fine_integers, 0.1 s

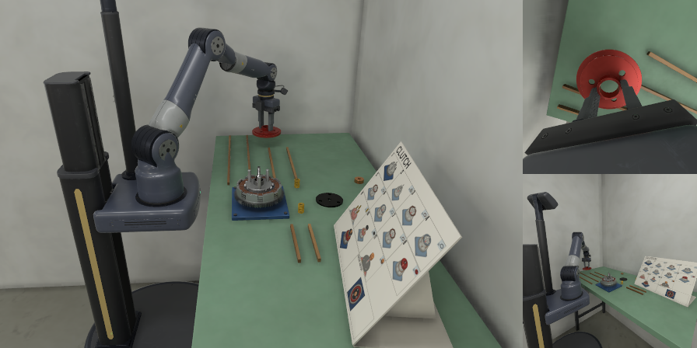R 428 411 83, 0 -1 -100, 68 -74 1, 41. Base. Camera 323 -1191 653, 5 90 -44, 100 -5 0
42822,41062,8313,29183,11403,-94,4105,0,0,0

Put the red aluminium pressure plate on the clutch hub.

42242,36525,10338,29905,9338,-116,2433,0,-7,-1
